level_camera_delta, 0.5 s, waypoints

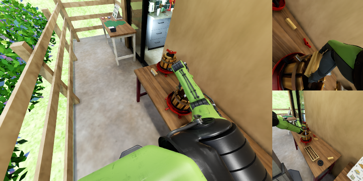R 395 564 480, 18 93 -32, 88 -1 48, 63, tips 15 -6 124, 15 98 126, 6 44 63, -10 42 56. Base. Head -23 53. Camera 806, 0 80 61, 100 0 0

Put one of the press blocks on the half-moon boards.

R508511475494511498485t500521503i500486503m500500500 B500500500 E500500
